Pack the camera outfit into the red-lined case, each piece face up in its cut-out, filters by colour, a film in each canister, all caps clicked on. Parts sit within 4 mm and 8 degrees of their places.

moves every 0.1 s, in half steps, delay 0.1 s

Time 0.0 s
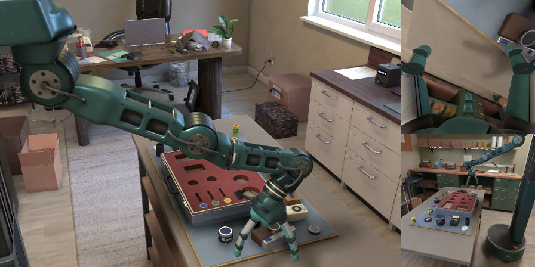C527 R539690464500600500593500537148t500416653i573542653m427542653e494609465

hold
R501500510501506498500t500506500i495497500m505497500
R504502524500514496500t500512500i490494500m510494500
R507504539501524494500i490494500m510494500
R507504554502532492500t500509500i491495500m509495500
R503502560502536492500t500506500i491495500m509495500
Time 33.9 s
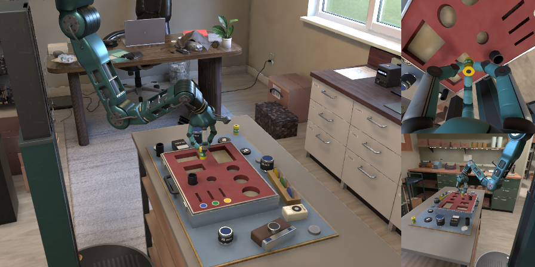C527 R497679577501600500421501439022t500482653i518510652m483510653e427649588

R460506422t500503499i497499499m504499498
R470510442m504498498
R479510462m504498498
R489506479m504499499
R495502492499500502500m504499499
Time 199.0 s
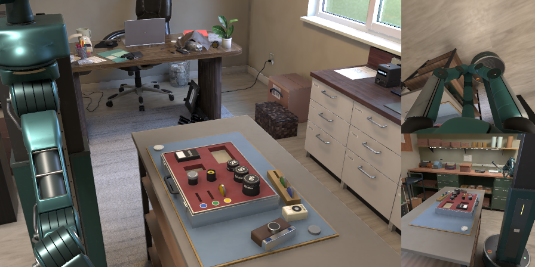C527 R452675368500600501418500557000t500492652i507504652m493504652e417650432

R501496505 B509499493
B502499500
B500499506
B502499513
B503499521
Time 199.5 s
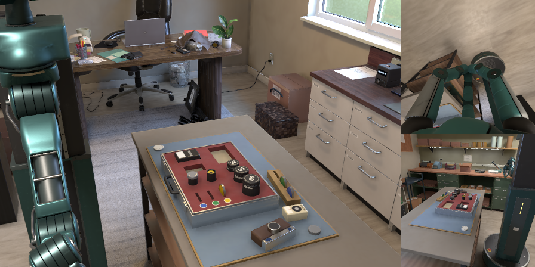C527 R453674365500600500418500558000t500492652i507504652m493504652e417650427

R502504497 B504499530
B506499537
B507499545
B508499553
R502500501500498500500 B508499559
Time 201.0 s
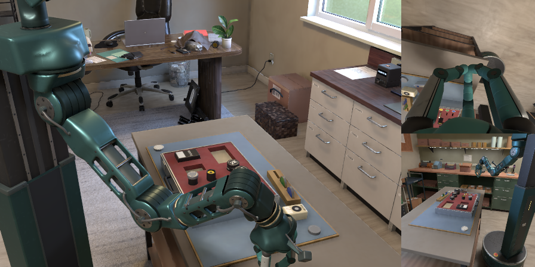C527 R536674426500600501400500493000t500492652i507504652m493504652e468650451

B514500591
B513500588
B513500586
B512500583
B512500580
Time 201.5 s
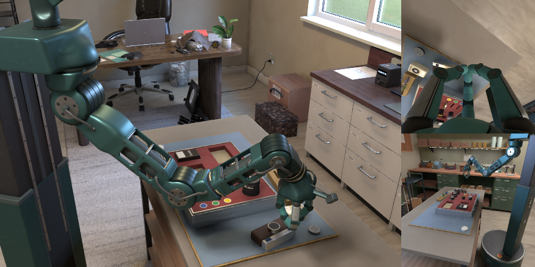C527 R557674469500600500407500463000t500492652i507504652m493504652e484650472

B511500574
B510500568
B509500562
B509499556
R499500497 B508499549
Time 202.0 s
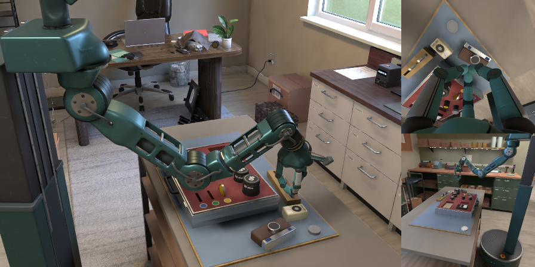C527 R563674507500600500419500442000t500492652i507504652m493504652e491650493

B506499542
B505499534
R498498499 B505499524
R499498497 B504499516
R500500496500502500500 B502499509
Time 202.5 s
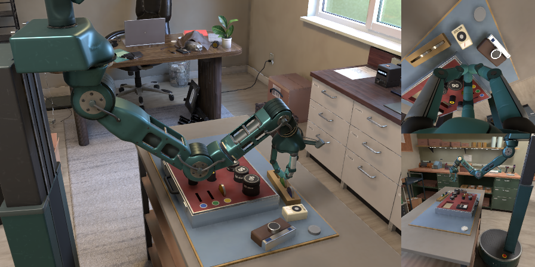C527 R562674526500600500427500432000t500492652i507504652m493504652e493650504

hold
hold
R500500500 B500500500
R506506494500502500500t500500499i499499499m502499499
R514516488500506500500t500489500i509505500m491505500
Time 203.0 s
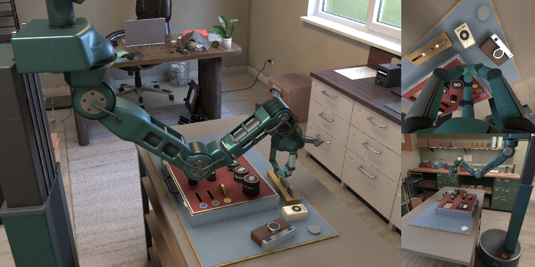C527 R562675527500600500427500432000t500491652i507504652m493504652e493650506

R527528479500514500500t500478501i519511501m481511501
R539542470500520500500t500477501i521512501m478513500
R548552463500522500500t500484500
R554556458499524497500
R556558457499526497500
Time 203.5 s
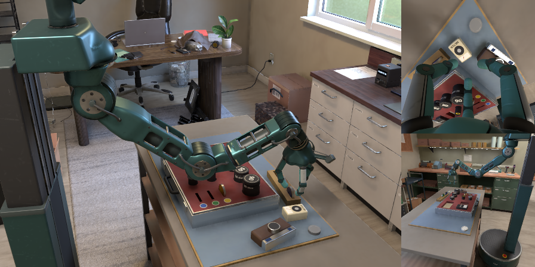C527 R572685520499600500417499444047t500467653i527516653m473516652e495649503

R553558459499524497500
R547554465501522498500
R538548472501518498500
R526536481499512497500
R513522489499506497500
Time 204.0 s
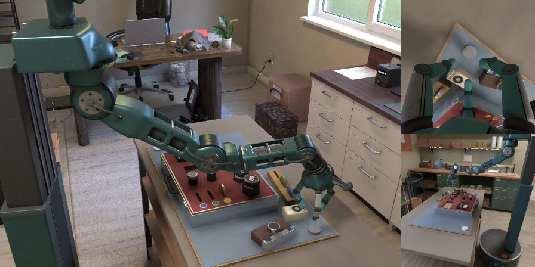C527 R584700510499600500408500462051t500466652i529517653m470517652e502639499

R507510497
R503502499
hold
hold
hold
R500508500e502508501
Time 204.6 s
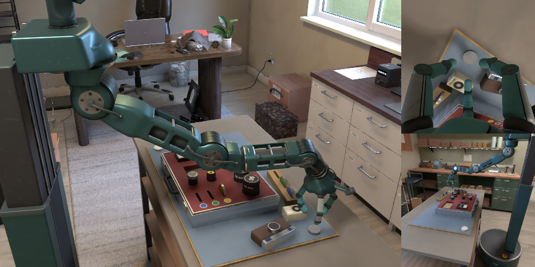C527 R585701510500600500407500463051t500466652i529517653m470517652e503638499

R500522500e502520501
R500528500e500528500
R500520500e500524500
Re502512501
hold
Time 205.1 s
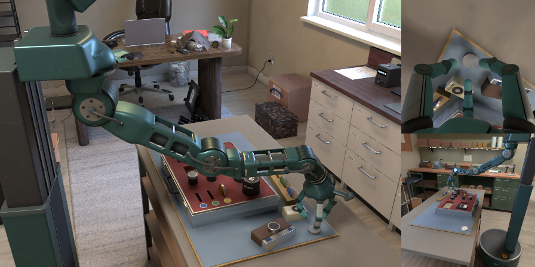C527 R585706510500600500407500463051t500466652i529517653m470517652e503643499

hold
hold
hold
R500504500
R500506500
hold
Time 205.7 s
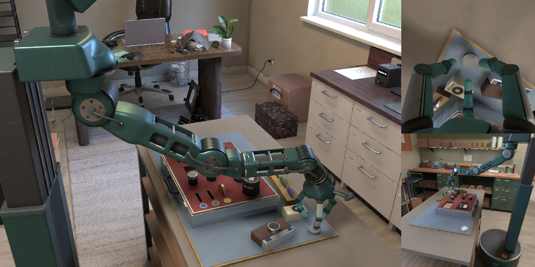C527 R585706510500600500407500463051t500466652i529517653m470517652e503643499

hold
hold
R502512492
R504522486499502502500
R503526488
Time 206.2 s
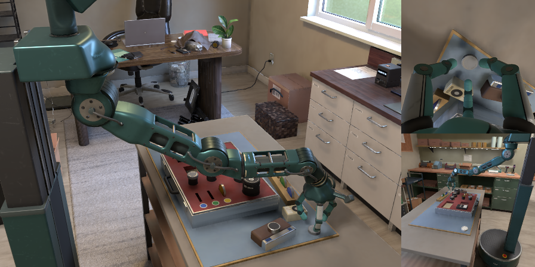C527 R585709509500600500407500463051t500466652i529517653m470517652e503643499

R500526496
R500522500
R499518502
R500510500
hold
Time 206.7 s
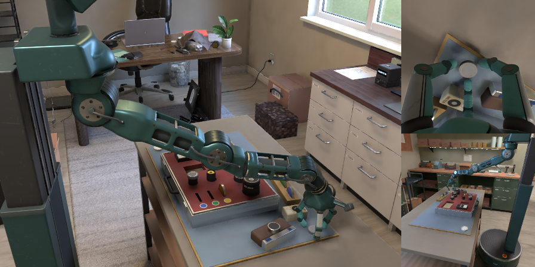C527 R585714508500600500407499463051t500466652i529517653m470517652e506637498

hold
hold
Ri501501500
hold
hold
Rt500505500i496498500m504498500
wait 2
Rt500505500i496498500m504498500
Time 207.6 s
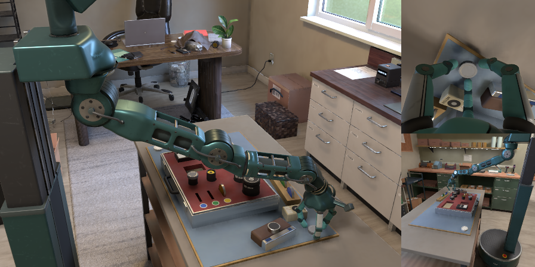C527 R585714508500600500407500463046t500470652i527516652m472516652e506637498

Ri496498500m504498500
Rt500501500i499499500m501499500
Rt500503499i495497499m505497499
Rt500505498i493496497m507496497
hold
Rt500505499
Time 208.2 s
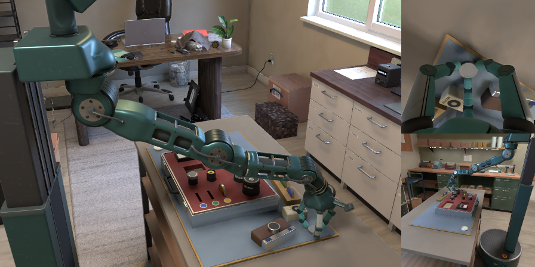C527 R586714508500600500407500463035t500474652i522513652m477513652e506637498

Ri495497498
hold
hold
R500488500
R497470501
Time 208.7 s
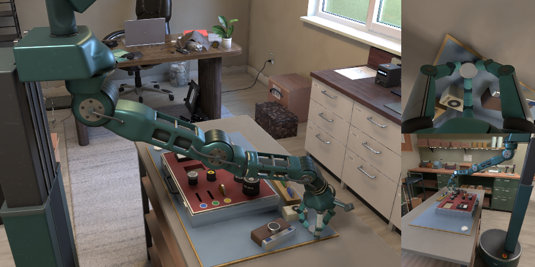C527 R585714508500600500407500463035t500475652i522513652m477513652e506637498

R492442505500498500500
R487420511500496500500
R475406518500492500500
R463406527500490500500
R447420538500484500500
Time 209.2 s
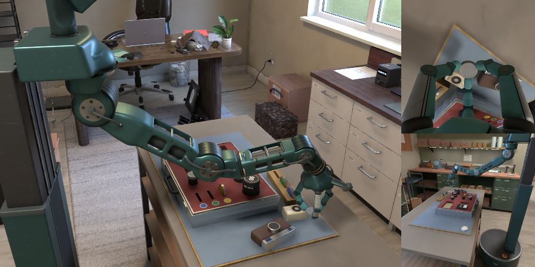C527 R581695510500600500409500460035t500475652i522513652m477513652e501647499

R433440548499480502500
R422462556499478502500
R413478562499476502500
R409492566501474503500
R409498566501472503500
